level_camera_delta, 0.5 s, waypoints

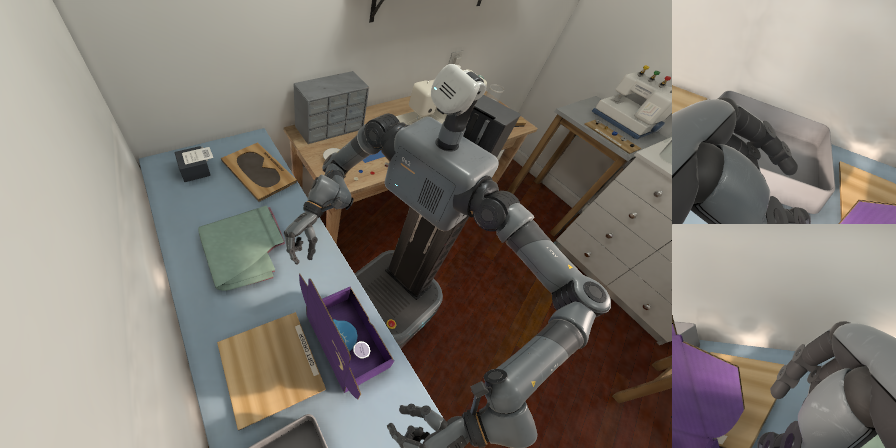R -48 869 559, 15 75 -65, -89 -19 -42, 17, tips 17 23 123, 26 69 125, 6 44 75, -13 40 67. L 190 826 122, -66 58 48, 58 -1 82, 16, tips 17 -24 123, 26 -69 125, 6 -44 75, -13 -40 67. Base. Camera 1046, 5 78 62, 100 -6 0

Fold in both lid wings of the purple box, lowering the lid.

R477494478478530471501t500500500i500500500m500500500 L442539522500500500501t500500500i500500500m500500500r500500500 B500500500
